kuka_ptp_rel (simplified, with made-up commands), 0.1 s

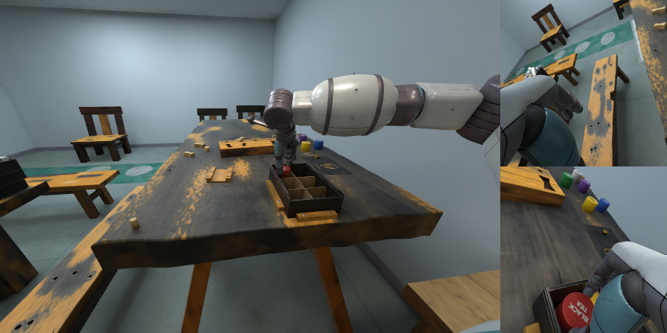R joints -4 113 44 114 74 -99 109, 657 -495 1061, 0 0 -100, 31 -95 0, 31, tips 21 23 153, 21 93 155, 9 56 79. L joints 150 58 -74 112 87 -99 53, 649 250 1286, 0 0 -100, -100 0 0, 119, tips 21 14 152, 30 -130 154, 6 -130 154. Torso joints 341. Base. Head -34 24. Camera 239 -52 1326, 76 -51 -41, -56 -83 0

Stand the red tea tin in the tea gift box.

R: PTP_REL {A1 -0.17, A2 -0.04, A3 -0.14, A4 0.07, A5 -0.16, A6 0.21, A7 0.15}
R: GRIP(16.3)
